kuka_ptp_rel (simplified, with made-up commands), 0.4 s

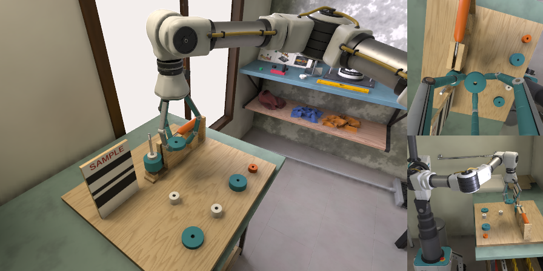R joints 104 33 -92 97 99 -92 -102, 623 -108 172, -1 1 -100, -97 23 1, 51, tips 0 -31 199, 28 16 199, -28 16 199. Torso joints 302. Base. Camera 246 249 554, 50 -65 -57, -79 -62 1

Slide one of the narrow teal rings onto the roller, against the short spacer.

PTP_REL {A1 2.31, A2 -3.44, A3 -0.18, A4 -6.36, A5 1.77, A6 -1.34, A7 -2.75}
GRIP(35.7)
SET_thumb({thumb_x 0.0, thumb_y -1.1, thumb_z 0.0})
SET_index({index_x 1.1, index_y 1.0, index_z 0.0})
SET_middle({middle_x -1.0, middle_y 0.5, middle_z 0.1})
SET_torso({t1 -2.4})
